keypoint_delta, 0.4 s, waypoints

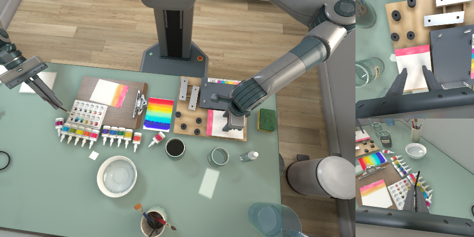R -457 629 266, 42 73 -53, -78 0 -62, 5. L 192 724 225, 0 100 0, 12 0 99, 50. Base. Camera 770, -1 95 32, 100 1 0

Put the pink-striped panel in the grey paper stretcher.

R500500500497500498504500503 L500513498500500500499500500 B500500500
